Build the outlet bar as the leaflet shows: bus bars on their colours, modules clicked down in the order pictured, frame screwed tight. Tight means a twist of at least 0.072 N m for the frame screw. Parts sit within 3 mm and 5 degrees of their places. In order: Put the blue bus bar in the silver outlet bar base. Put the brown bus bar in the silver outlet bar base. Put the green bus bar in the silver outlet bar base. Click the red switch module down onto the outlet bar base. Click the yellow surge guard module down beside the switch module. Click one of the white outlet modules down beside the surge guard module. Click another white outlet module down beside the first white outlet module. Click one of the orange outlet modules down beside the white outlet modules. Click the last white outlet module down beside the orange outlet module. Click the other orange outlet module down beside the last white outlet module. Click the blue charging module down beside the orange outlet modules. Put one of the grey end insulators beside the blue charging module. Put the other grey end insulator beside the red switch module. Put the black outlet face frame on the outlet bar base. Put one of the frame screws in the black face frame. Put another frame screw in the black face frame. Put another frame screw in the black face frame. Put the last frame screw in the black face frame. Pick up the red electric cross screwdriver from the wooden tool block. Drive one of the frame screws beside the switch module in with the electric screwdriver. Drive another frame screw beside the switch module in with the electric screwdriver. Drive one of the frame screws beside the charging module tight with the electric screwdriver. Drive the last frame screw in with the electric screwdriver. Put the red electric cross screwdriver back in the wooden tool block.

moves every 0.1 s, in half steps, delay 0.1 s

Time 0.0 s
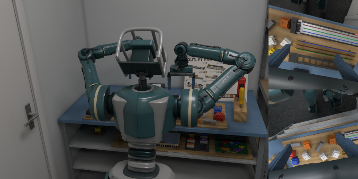C522 R550645593499600501403499524110e618604562 L497646646500600500403500523110e426605630

hold
R500494500 L500494500
R500480500e500482500 L500480500e500482500
R500464500e500464500 L500464500e500464500
R500456500e500454500 L500456500e500454500
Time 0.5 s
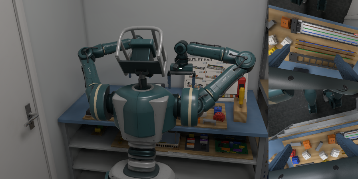C522 R550641593499600501403499524110e618600562 L497642646500600500403500523110e426601630

R500458500e500456500 L500458500e500456500
R500466500e502464500 L500468500e500464502
Re502480500 L500484500e500480502
hold
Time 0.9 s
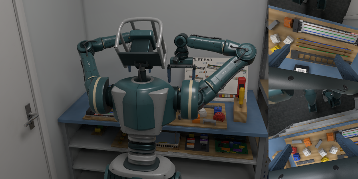C522 R550634593499600501403499524110e619593562 L497635646500600500403500523110e426594630

hold
R500498500
hold
hold
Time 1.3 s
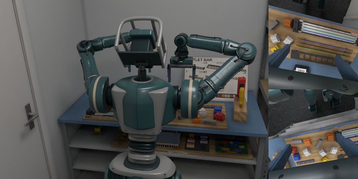C522 R550634593499600501403499524110e618593562 L497635646500600500403500523110e426594630

B499501505
B498504515
B497507528
B495510540
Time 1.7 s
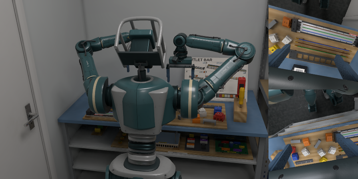C522 R547634594499600501402499520110e616593566 L491635646500600500402499520110e421594627

B493512550
B492515559
B491517567
B490518573
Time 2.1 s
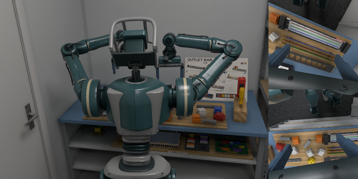C522 R531634600499600501400499504110e604593584 L468635641500600500400500503110e401594610

B489518578
B488519580
B488519580
B489519579
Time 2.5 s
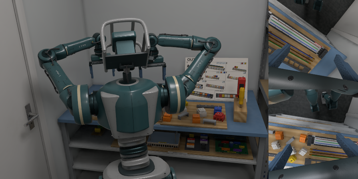C522 R508634602499600500402499480110e583593604 L437635628500600500402500480110e379594583

B490518576
B491517570
B491515563
B493513554
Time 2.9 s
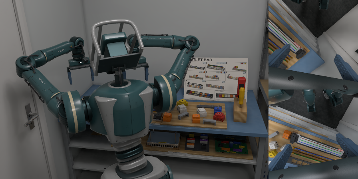C522 R487634600499600500408499460110e560593617 L412635611500600500408500460110e365594555

B494511545
B496509533
B497506522
hold
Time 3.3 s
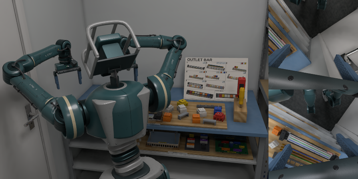C522 R477634597499600500413499451110e548593622 L401635600500600500413500450110e361594539

hold
hold
hold
hold
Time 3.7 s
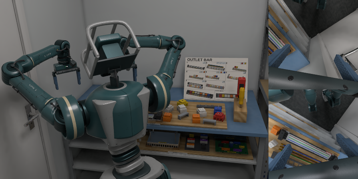C522 R477634598499600500413499451110e548593622 L401635600500600500413500450110e361594539

hold
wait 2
R498500501
R495502505501500502500
R489504510501500504500
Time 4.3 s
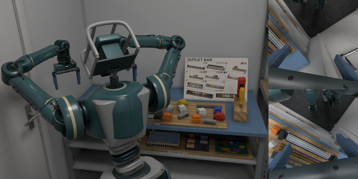C522 R476634598499600500413499451110e547593622 L401635600500600500413500450110e361594539

R483506516502500507500
R477508525504502509500
R472510530505502514500
R466512537506500516500
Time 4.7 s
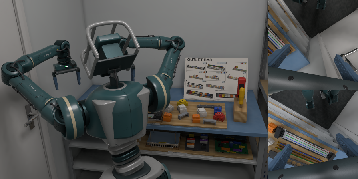C522 R472636602493600503413495451110e547595624 L401635600500600500413500450110e361594539

R462512544510500517500
R458514551512502519500
R454514559513500522500
R451516564515500522500
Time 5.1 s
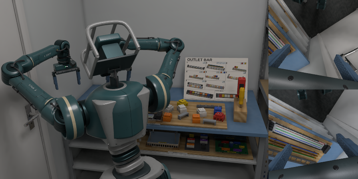C522 R464639612480598509414487451110e547599626 L401635600500600500413500450110e361594539

R449516570517500523500
R450516576519500523500
R452516583523498524500
R453518587527496525500
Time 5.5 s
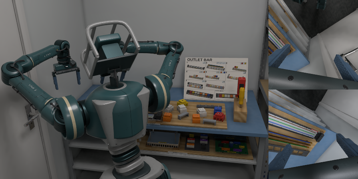C522 R454642627465591521417480449110e547605629 L401635600500600500413500450110e361594539

R455518590529496524500
R458520593531494522500e502544517
R462520592534492519500e502546517
R467522591537490518500e505542512
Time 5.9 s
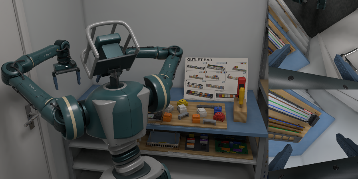C522 R444646646450578537422478441110e547613633 L401635600500600500413500450110e361594539

R472522588539488516500e506546510
R475524580542486513500
R479526573545484509500
R482524563550478505500
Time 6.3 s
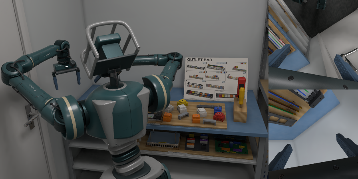C522 R439651664439560552430490429110e548622635 L401635600500600500413500450110e361594539

R478516552557470502500
R469500540569458497500
R460480527585448491500e508540502
R454462509600440486500e506538501
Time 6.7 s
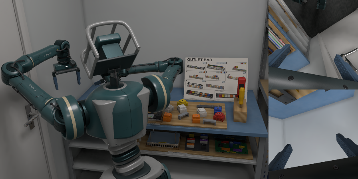C522 R433653674425535556450526417110e550630635 L401635600500600500413500450110e361594539

R455454491610436480500e504528501
R461460476615438478500
R470476465617440476500
R478498455616440474500
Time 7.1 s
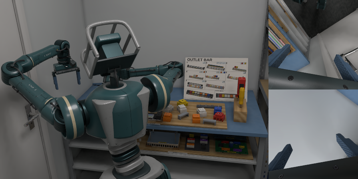C522 R424645671407510535491587452110e549634636 L401635600500600500413500450110e360594539

R489516448610440474500
R496532441597440475500
R506546437581442475500
R513556439567442472500e493500504
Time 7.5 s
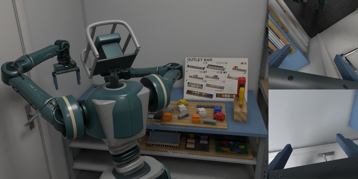C522 R423649660401515500514595528110e549636636 L401635600500600500413500450110e360594539

R524564446554446464500e488494505
R535570459546450458500e491488504
R548572475540456455500e491486504
R556572490537462452500e486488505
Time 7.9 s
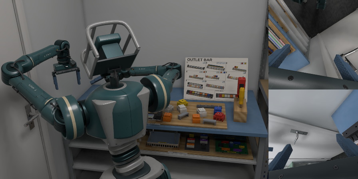C522 R428663650414545476518571568110e546634637 L401635600500600500413500450110e361594539

R564568506535468451500e486488505
R570562518533472451500e489486503
R572552526531476452500e489486503
R572544533526482453500e489490503
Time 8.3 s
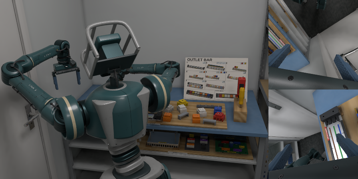C522 R442677652442577475521544587110e544632637 L401635600500600500413500450110e361594539

R573534537523486456500e489492503
R571524539523490458500e496492501
R565514537522492462500e496490501
R557508535519494466500e489490503
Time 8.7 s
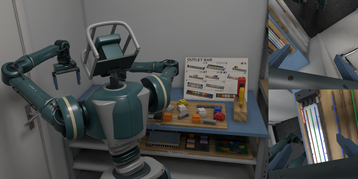C522 R458683660471595486523521595110e543630638 L401635600500600500413500450110e361594539

R552504532514496469500e491492502
R546502528513500472500e496498501
R539498524512500478500
R531496518508500484500
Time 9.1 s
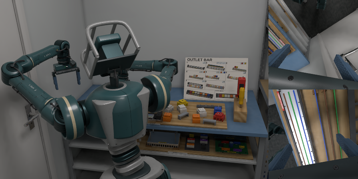C522 R468684666492600496524506597110e542629638 L401635600500600500413500450110e361594539

R521496514505500487500
R513498507504500493500
hold
hold
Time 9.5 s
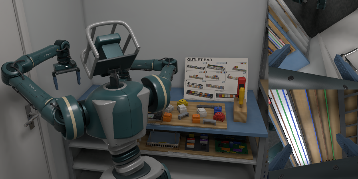C522 R472684669500600500524500597110e542628638 L401635600500600500413500450110e361594539

hold
R500540500500500498460
R500578500500500498460
R500588498498500500460
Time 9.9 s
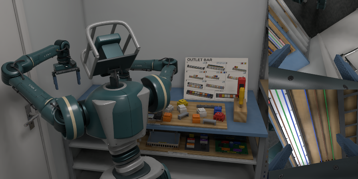C522 R472689669501600500524500597104e541631638 L401635600500600500413500450110e361594539

R500568500500500500460
R500538500500500500460
R500512500500500500460
R500500500500500502460
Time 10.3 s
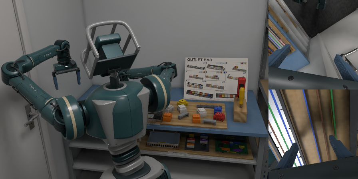C522 R472701669501600500524500597068e541635639 L401635600500600500413500450110e361594539

R500498500500500500460
R500500500500500500464
hold
hold
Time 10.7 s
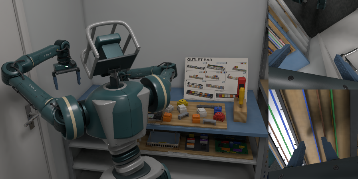C522 R472701669500600500524500597036e541635639 L401635600500600500413500450110e361594539

hold
hold
R507510504
R513520507
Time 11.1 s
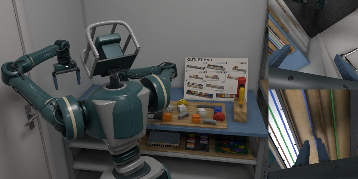C522 R472701669500600500524500597018e541635639 L401635600500600500413500450110e361594539

R511526505
R504524501500500500497
R500518500
R500512500
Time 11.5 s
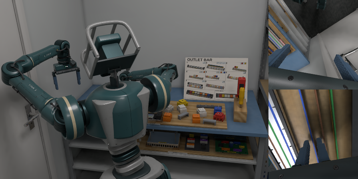C522 R474705670500600500524500597018e542637639 L401635600500600500413500450110e361594539

hold
hold
R500500500500500500485
hold
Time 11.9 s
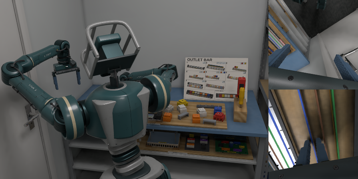C522 R474707670500600500524500597011e541637639 L401635600500600500413500450110e361594539

hold
hold
hold
hold
R500476500
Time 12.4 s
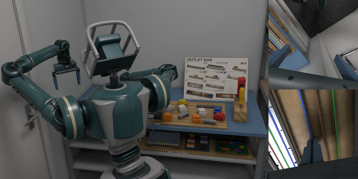C522 R474707670500600500524500597002e541637639 L401635600500600500413500450110e361594539

R499454498
R493442478
R489446456
R485462445
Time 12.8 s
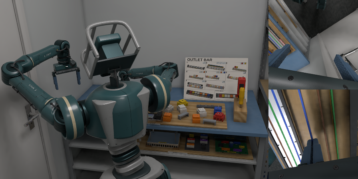C522 R473697665500600500524500597002e543634638 L401635600500600500413500450110e361594539

R483482444500500500500
R486498449
R490504458
R494504474
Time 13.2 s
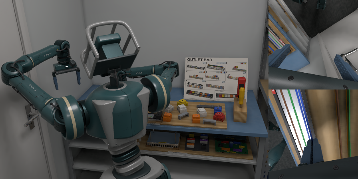C522 R470695655500600500524500597002e544633638 L401635600500600500413500450110e361594539

hold
hold
hold
R500498500499500496500
R502496499497500487500
